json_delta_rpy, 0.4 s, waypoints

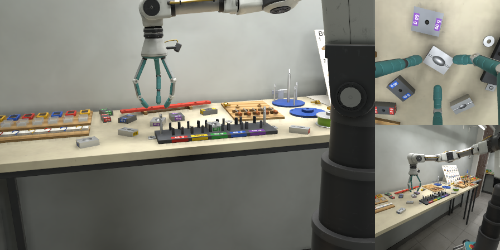R 677 -209 69, 0 1 -100, -58 81 1, 58, tips 0 -35 200, 31 18 200, -30 18 200. Base. Camera -184 697 342, 61 -75 -27, -78 -63 -3

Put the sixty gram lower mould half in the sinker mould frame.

{"arm": {"position": {"x": 0.5, "y": -0.1, "z": -52.8}, "rotation": {"roll": -0.5, "pitch": -0.2, "yaw": -3.9}, "thumb": {"thumb_x": 0.0, "thumb_y": 0.2, "thumb_z": 0.0}, "index": {"index_x": -0.4, "index_y": 0.5, "index_z": -0.4}, "middle": {"middle_x": 0.4, "middle_y": -0.1, "middle_z": -0.1}}, "base": {"forward": -0.1, "left": 0.0, "turn_left": 0.0}}
